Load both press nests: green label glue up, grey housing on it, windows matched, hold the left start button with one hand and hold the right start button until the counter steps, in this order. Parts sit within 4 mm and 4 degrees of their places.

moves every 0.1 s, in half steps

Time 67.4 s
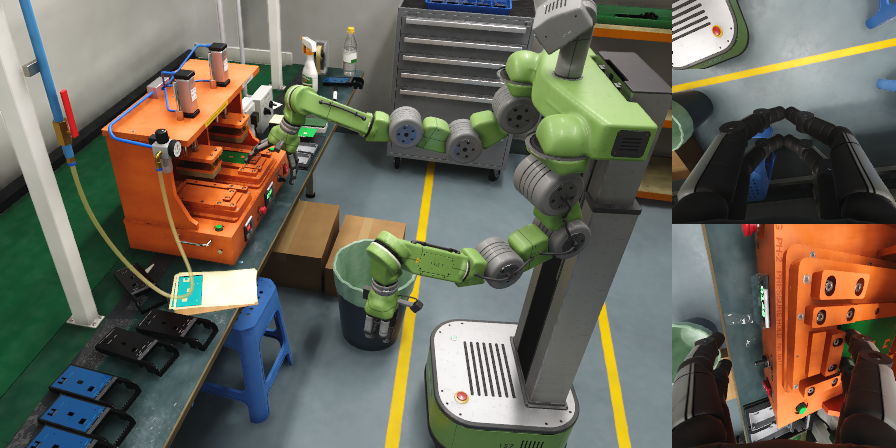C535 R457719636461592508410461518126t518426646i518575646m482575647r482426647e557679627 L534750494500600500459500409000t518507646i518495646m482494646r482507645e604713517

Lm500503499
R511494500
R510492498m500490504
R510488498i500492503m500488505
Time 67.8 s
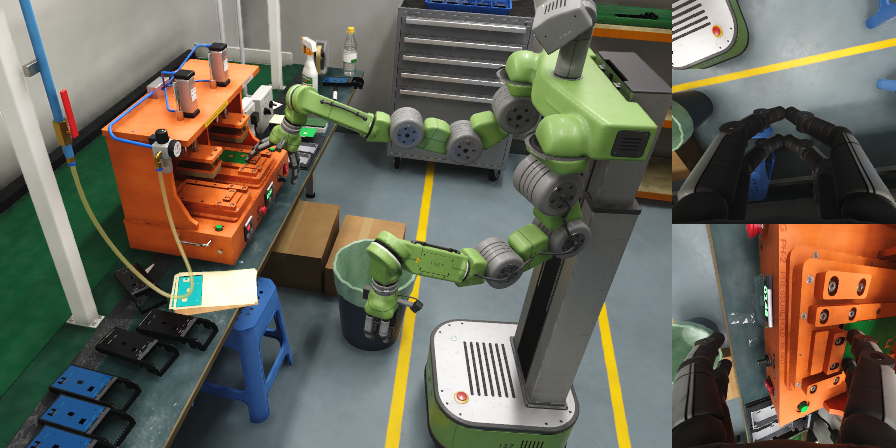C535 R458718636462592507410461517126t518425646i518577645m482578645r482426647e558679627 L534750494500600500459500409000t518507646i518495646m482494646r482507646e604713517

R511482500
R514478500i500491503m500487504
R514476497i500494502m500494502
R511476497i500502500m500501500
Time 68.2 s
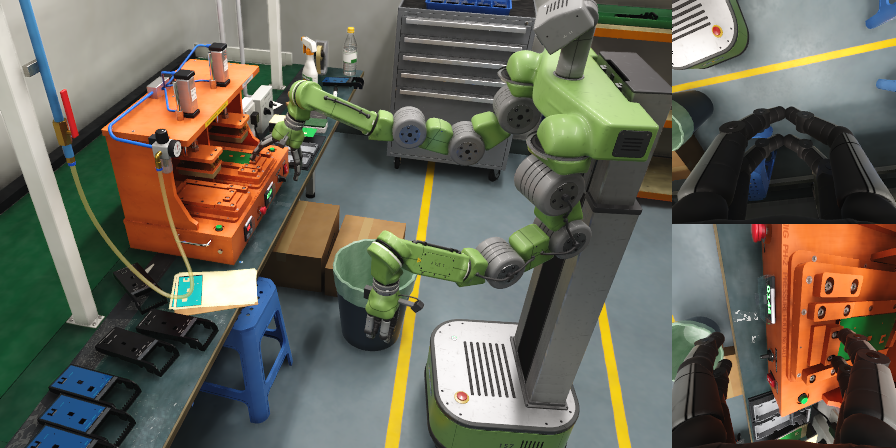C535 R461714636461592508410460517126t518425646i518569648m482567649r482426647e559678627 L534750494499600500459500409000t518507646i518495646m482494646r482507646e604713517

R508482500i500505498m500506498
R506486500m500506498
R506492500
hold
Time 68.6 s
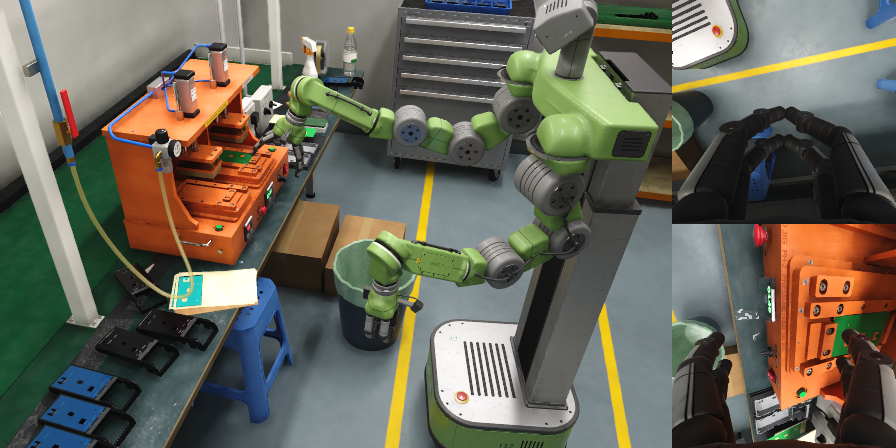C535 R462712635461592508410461517126t518426646i518573646m482573647r482426647e560677627 L534750494500600500459500409000t518507646i518495646m482494646r482507646e604713517

R503498500i500501500 Lr500496498
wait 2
Lr500496499
hold
R503500503
Lm500504498
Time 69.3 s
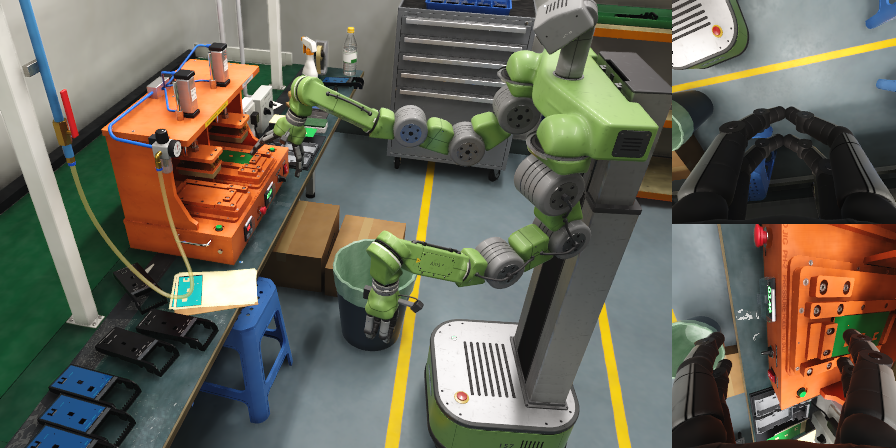C535 R462712635461592508410461517126t518425646i518574646m482573647r482426647e560677627 L534750494499600500459500409000t518507646i518494646m482493646r482506646e604713517

hold
hold
R511488497500502503500t500507501i500494501m500495500r500506500
R523474496500504506500t500513501i500488501m500489500r500511500
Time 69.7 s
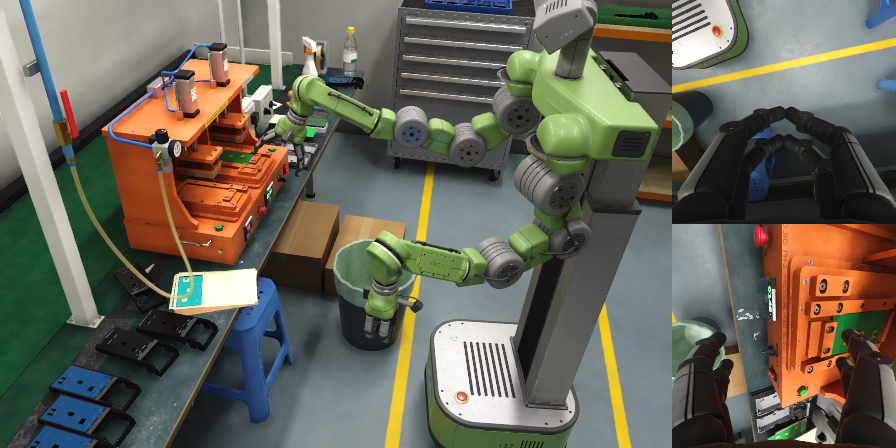C535 R463710635460591508411459518125t518430647i518571647m482570647r482430648e560678626 L534750494500600500459500409000t518507646i518495646m482494646r482507646e604713517

R535460500497510509500t500512500i500488500m500489500r500510499
R545454507496518513500t500509499i500490499m500490499r500510499
R550464528489530517500t500506499i500491499m500490499r500510499
R551480548479544522500t500505500i500489500m500489500r500511500
